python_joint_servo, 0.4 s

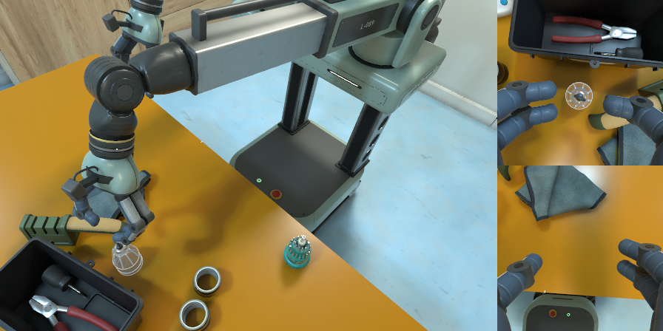R joints -6 104 42 0 -79 90, 598 -110 194, 42 5 -91, 11 -99 0, 75, tips 0 -47 146, 12 45 147, -12 45 147. L joints -6 95 254 -13 -71 119, 821 137 144, 42 17 -89, 36 -93 0, 40, tips 0 29 130, 12 -28 131, -12 -28 131. Torso joints 534. Camera 846 456 629, -47 -42 -78, -71 71 5
right.servo_j([-0.109, 1.816, 0.042, 0.000, -1.382, 1.568])
right.gripper.move(0.075)
right.move_thumb(0.000, -0.047, 0.146)
right.move_index(0.012, 0.045, 0.147)
right.move_middle(-0.012, 0.045, 0.147)
left.servo_j([-0.110, 1.658, 0.254, -0.225, -1.240, 2.079])
left.gripper.move(0.040)
left.move_thumb(0.000, 0.029, 0.130)
left.move_index(0.012, -0.028, 0.131)
left.move_middle(-0.012, -0.028, 0.131)
torso.move(0.534)

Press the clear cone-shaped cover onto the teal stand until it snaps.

right.move_index(0.012, 0.046, 0.147)
right.move_middle(-0.012, 0.046, 0.147)
left.servo_j([-0.110, 1.658, 0.254, -0.225, -1.241, 2.078])
left.gripper.move(0.126)
left.move_thumb(0.000, 0.072, 0.146)
left.move_index(0.012, -0.073, 0.146)
left.move_middle(-0.012, -0.073, 0.147)
